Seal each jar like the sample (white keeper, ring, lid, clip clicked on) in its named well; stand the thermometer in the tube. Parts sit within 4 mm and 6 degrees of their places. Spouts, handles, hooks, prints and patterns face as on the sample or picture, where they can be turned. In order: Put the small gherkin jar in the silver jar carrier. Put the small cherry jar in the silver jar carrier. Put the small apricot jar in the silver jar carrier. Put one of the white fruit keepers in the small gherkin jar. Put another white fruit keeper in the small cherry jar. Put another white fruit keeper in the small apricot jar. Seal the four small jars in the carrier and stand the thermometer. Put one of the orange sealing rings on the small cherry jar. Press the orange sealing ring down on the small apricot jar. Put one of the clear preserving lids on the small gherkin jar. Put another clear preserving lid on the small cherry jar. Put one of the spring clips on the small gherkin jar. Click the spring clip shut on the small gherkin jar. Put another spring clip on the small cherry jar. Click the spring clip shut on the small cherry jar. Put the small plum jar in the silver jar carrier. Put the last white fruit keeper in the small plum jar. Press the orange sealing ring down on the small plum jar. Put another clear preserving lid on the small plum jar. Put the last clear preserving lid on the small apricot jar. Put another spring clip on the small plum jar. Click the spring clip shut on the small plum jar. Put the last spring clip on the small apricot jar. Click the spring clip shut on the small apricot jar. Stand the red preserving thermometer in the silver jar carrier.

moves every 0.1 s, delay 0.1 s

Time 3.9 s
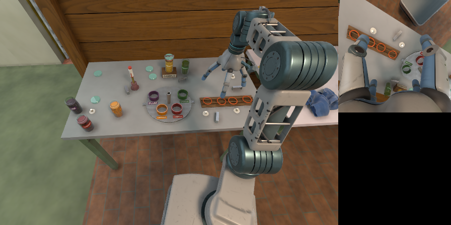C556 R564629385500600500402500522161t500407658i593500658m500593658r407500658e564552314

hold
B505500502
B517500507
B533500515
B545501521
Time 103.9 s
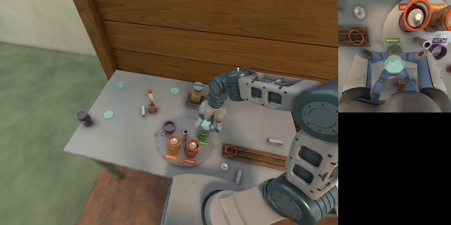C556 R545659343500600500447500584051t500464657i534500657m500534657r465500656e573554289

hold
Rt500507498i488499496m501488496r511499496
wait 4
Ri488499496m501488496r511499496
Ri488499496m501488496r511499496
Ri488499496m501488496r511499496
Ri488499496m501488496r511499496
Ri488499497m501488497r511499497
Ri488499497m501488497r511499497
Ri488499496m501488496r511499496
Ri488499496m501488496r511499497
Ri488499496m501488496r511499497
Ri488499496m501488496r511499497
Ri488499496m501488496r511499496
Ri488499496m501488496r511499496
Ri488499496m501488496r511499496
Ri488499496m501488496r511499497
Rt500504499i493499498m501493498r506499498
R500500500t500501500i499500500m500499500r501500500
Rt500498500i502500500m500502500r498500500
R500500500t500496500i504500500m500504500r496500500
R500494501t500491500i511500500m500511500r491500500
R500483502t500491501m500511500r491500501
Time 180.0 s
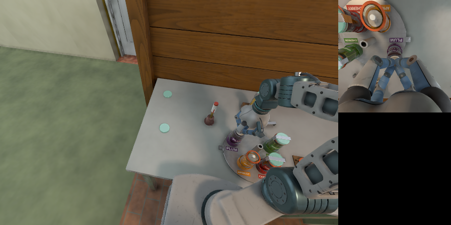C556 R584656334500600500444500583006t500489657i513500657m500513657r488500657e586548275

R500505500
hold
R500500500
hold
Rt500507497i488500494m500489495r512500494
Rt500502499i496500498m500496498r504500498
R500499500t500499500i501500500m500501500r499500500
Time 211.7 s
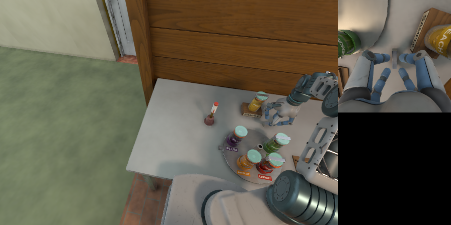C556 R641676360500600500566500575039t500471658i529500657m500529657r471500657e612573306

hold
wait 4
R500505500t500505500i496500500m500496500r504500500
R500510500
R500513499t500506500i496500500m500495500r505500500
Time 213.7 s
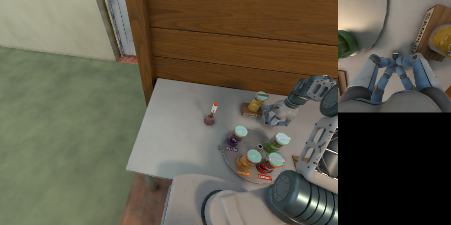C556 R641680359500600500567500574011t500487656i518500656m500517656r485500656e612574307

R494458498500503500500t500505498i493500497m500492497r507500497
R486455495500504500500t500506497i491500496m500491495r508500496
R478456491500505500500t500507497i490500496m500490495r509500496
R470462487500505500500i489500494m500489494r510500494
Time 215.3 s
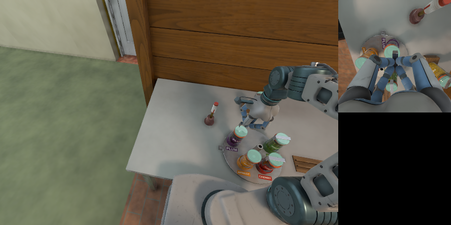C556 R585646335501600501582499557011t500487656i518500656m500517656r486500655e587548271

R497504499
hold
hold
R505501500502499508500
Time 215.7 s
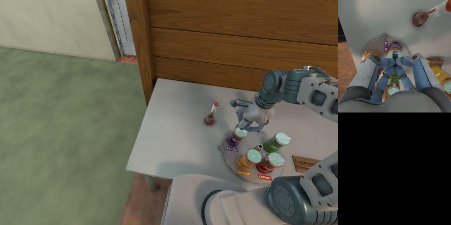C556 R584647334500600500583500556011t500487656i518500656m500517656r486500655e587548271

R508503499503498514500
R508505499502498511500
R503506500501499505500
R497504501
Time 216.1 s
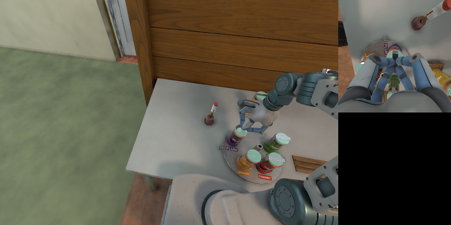C556 R585649334487599502581509558011t500487656i518500656m500517656r486500655e589549271

R496502500500500499500
R495503501499500494500
R494505501498500489500
R495506500498500490500
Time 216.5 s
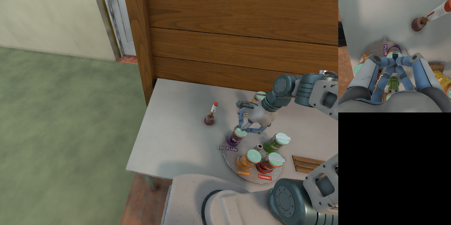C556 R584651334492600501581506558011t500487656i518500656m500517656r486500655e588549272

R498507499499500494500
R500509499500500497500
R500510500
R499507500
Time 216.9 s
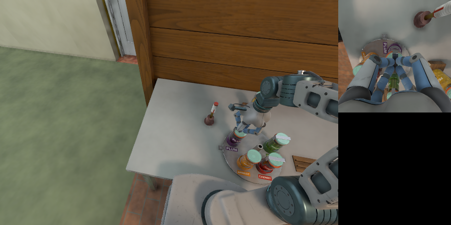C556 R584654334500600500581500558011t500487656i518500656m500517656r486500655e587549274

R500503500
hold
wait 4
Rt500507496m500489494
Rt500504497i492500496m500492496r507500496
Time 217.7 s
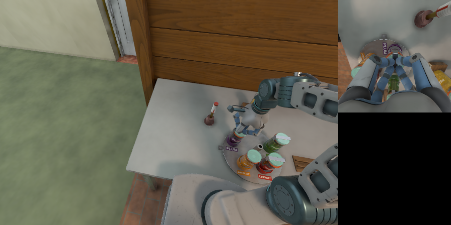C556 R584655334500600500581500558010t500487656i518500656m500516655r486500655e587549275

Rt500497499i499500499m500499499r499500499
Rt500491502i505500502m500506502r492500502
Rt500490502i506500502m500508502r491500502
Rt500491502i507500502m500509502r491500502
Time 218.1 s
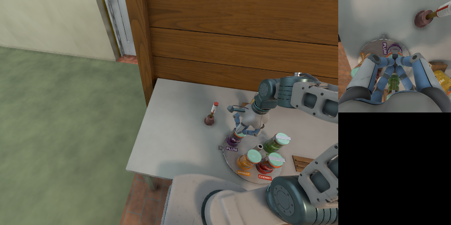C556 R584655334500600500581500558017t500482656i518500656m500518656r482500656e587549275

Rt500494501i506500502m500506502r496500501
Rt500496501i505500501m500504501r498500501
Rt500497501i504500501m500503501
R500498500t500499500
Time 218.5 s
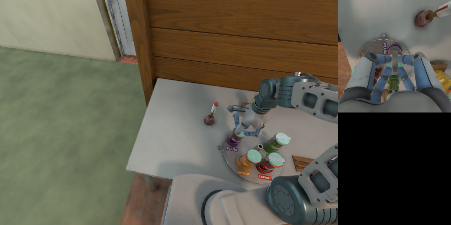C556 R584655334500600500581500558030t500475658i524500657m500524657r477500657e587549275

R500494500t500502500m500502501
R500494500i499500500m500499500
Ri498500500
R500499501
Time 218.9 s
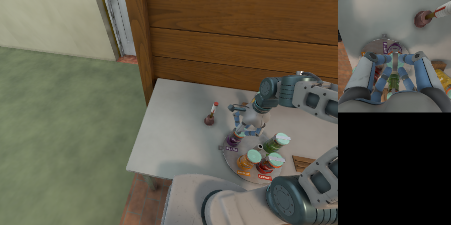C556 R584653334500600500581500558030t500476658i526500658m500525658r476500658e587549273

Ri498500500
Rm500499500
hold
hold
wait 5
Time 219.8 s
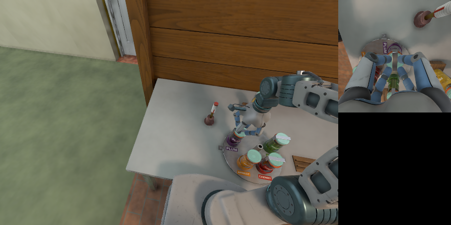C556 R584653334500600500581500558029t500476658i523500658m500524658r476500658e587549274

R500499500t500506500i494500500m500494500r505500500
R501499500
R501499500t500506500i494500500m500494500r506500500
Rt500506500i494500500m500494500r506500500
Rt500506500i494500500m500494500r506500500
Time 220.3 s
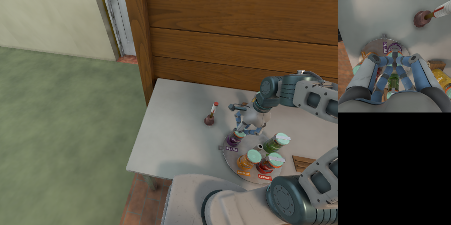C556 R584653334500600500581500558016t500483658i517500658m500518658r481500658e587549273

Rt500506500i494500500m500494500r506500500
Rt500506500i494500500m500494500r506500500
Rt500506500i494500500m500494500r506500500
R500504500t500506499i493500499m500493499r506500499
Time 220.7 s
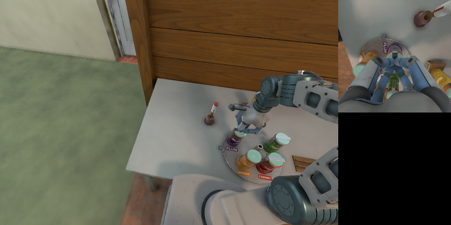C556 R584653334500600500581500558003t500489659i512500659m500512659r487500659e587549273

R500507500t500504498i495500498m500496498r504500498
R500509500t500508496i490500495m500491496r509500496
R500511500t500509495i488500494m500489494r511500494
R501513500t500513494i483500491m500483491r517500491
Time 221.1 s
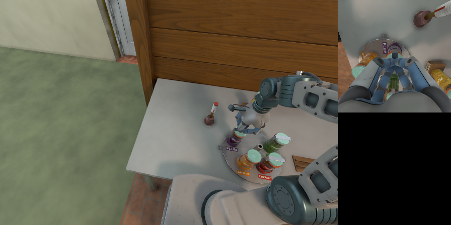C555 R584654335500600501581500558001t500490659i511500659m500511659r488500659e587549275

R501515500t500514492i480500489m500481489r519500489
R501515499
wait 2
R501512499r518500490
R502509499
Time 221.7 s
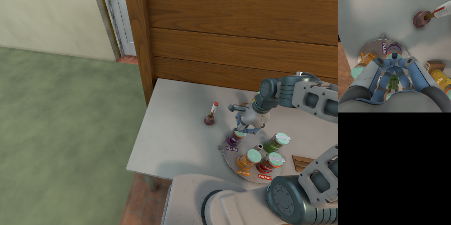C555 R584654335500600502581499558000t500491658i510500659m500509658r489500658e587549275

R502506499
R502503498
R502501498
R501498499
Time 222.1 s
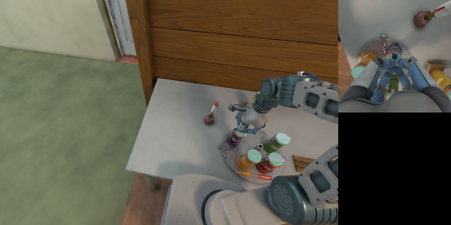C556 R584654334499600501581500558000t500491658i510500659m500509658r489500658e587549274

R500496500
R500494501
R500495500
hold
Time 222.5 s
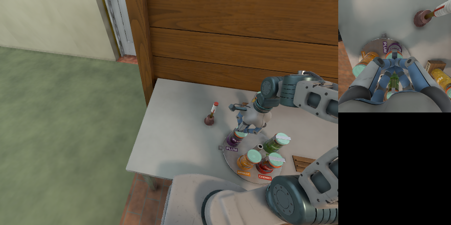C556 R584652334500600500581500558000t500491658i510500659m500509658r489500658e587549273

hold
Rt500511494i484500491m500486492r515500492
R501499500t500507497i490500495m500491496r509500496
R503490498500499500500t500500498i497500496m500498497r502500497
R508481494500498500500t500487500i510500498m500511499r490500499
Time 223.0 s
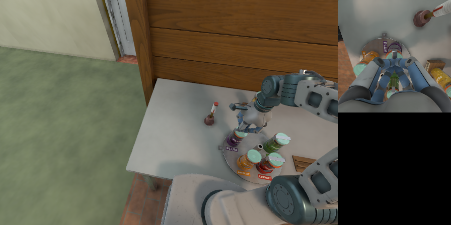C556 R585650334500600500581500559001t500490659i511500659m500510659r488500658e587548271

R521481483500492500500t500483499i519500499m500519499r482500499
R535487473500486500500t500481500i518500500m500518500r483500500
R543495467499483500500t500489499i512500500
R544502465499482500500
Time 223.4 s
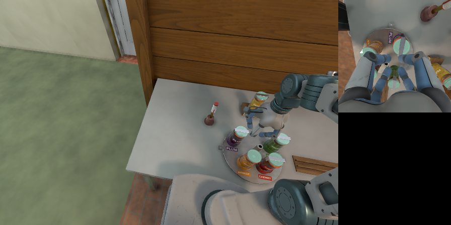C556 R595645326500600501572500569036t500472658i528500658m500527658r473500658e589548263

R544506466500482500500t500499500i501500500
R545507465500482499500
R545507465500482499500
R544507466499482499500t500501500m500499500r501500500
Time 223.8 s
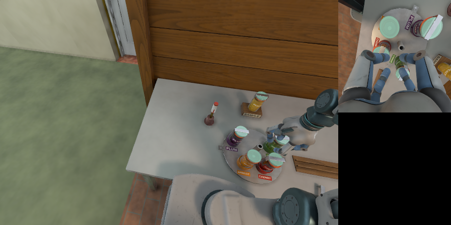C556 R614647311500600500551500586042t500470658i530500658m500530658r470500658e590548253

R544507466499482500500e509503490
R544507466500482500500e512504490
R544507465500482499500
R544507466500482499500
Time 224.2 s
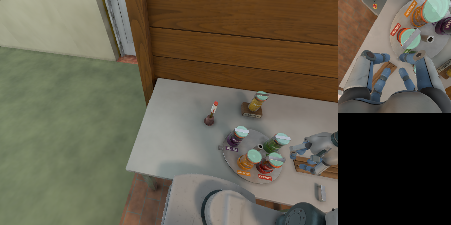C556 R636650295499600500524500597040t500470657i530500658m500529658r471500658e595549248

R545508467500481499500
R545511466500481499500
R541518468500482499500
R537526471500482499500
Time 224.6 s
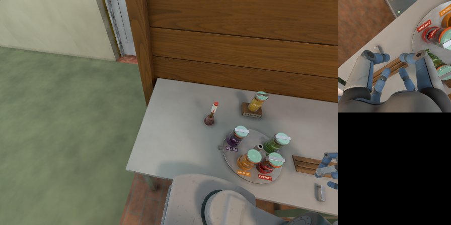C556 R654655281499600500497499600040t500470657i530500658m500529658r471500658e604552247

R530537478500482499500
R521543484499483499500
R511540492499487499500
R504531497500491499500
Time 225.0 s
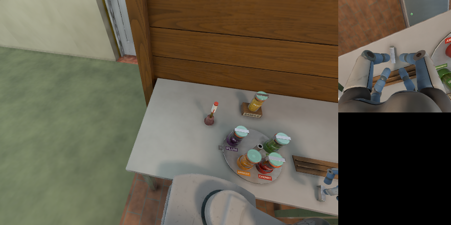C556 R664671273499600500474500596040t500470657i530500658m500529658r471500658e616558249

R501517500
hold
hold
hold
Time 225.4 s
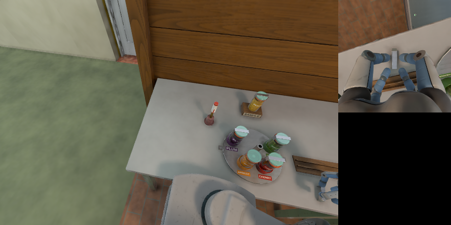C556 R665676273500600500470500595040t500470657i530500658m500529658r471500658e619560250

R500505501t500505500i494500500m500494500r505500500
R500510501500499500500
R500512500t500505500i494500500m500494500r505500500
R500511500t500505500i494500500m500494500r505500500
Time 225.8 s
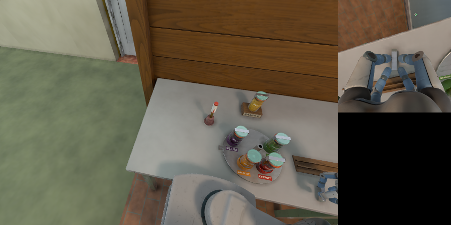C556 R664678273500600500469500595031t500475657i525500658m500524658r475500658e620561251

R500507500t500505500i494500500m500494500r505500500
Rt500505500i494500500m500494500r505500500
Rt500500499i494500500m500499500r501500500
Rt500503499i495500498m500495498r505500498
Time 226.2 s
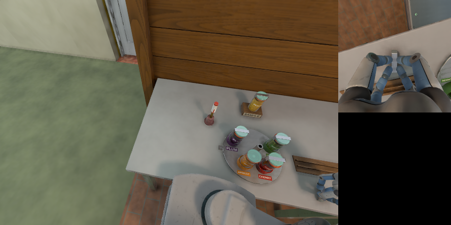C556 R665681273500600500469500595022t500479657i519500659m500520658r479500658e621562252

Rt500505497i493500495m500491495r509500495
Ri493500496r508500496
Rt500504498
R500499500t500504499i494500497m500493497r506500497
R500491500500501500500i494500497r506500497
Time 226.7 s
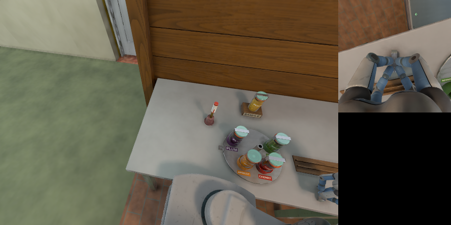C556 R665681273500600500469500595013t500483655i515500656m500515655r483500655e621562251

R500479500500502500500t500504499i494500497m500493497r507500497
R498465500500508500500t500504498i492500496m500492496r509500496e481487489
R495456502500514500500t500505497i491500495m500491495e475484488
R489453505500517500500t500506497i490500495m500489495r511500495e471482489
